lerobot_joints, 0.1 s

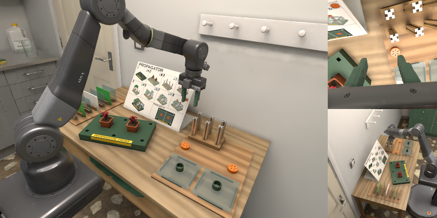R joints 16 41 65 0 74 -11, 595 -223 212, -1 1 -100, -9 -100 -1, 54. Torso joints 488. Base. Camera -89 -568 600, 71 50 -50, 60 -80 4
{"j1.pos": 16.3, "j2.pos": 41.0, "j3.pos": 65.4, "j4.pos": 0.3, "j5.pos": 74.0, "j6.pos": -11.4, "grip.pos": 49, "t1.pos": 488.2, "forward.pos": 0.0, "left.pos": 0.0, "turn_left.pos": 0.0}

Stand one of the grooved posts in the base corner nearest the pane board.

{"j1.pos": 18.4, "j2.pos": 46.0, "j3.pos": 61.8, "j4.pos": -0.1, "j5.pos": 72.0, "j6.pos": -22.0, "grip.pos": 45, "t1.pos": 488.3, "forward.pos": -0.2, "left.pos": 0.0, "turn_left.pos": 0.0}
